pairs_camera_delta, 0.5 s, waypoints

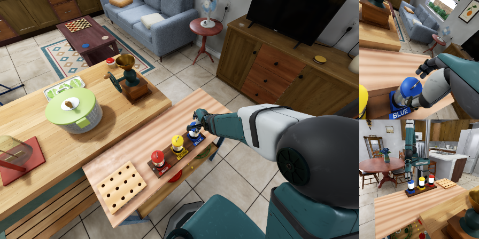R 82 23 758, -18 51 84, 4 -85 52, 60, tips 14 9 124, 24 84 125, 6 84 125. Base. Head 50 57. Camera 805, 0 -54 -84

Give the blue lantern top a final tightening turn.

position x=-1 y=-2 z=-2 rotation rx=+1.1 ry=+1.2 rz=-17.0 grip=-17 thumb thumb_x=+1 thumb_y=+9 thumb_z=+0 index index_x=+0 index_y=-6 index_z=+0 middle middle_x=+0 middle_y=-8 middle_z=+0 | base forward=+0 left=+0 turn_left=+0.0
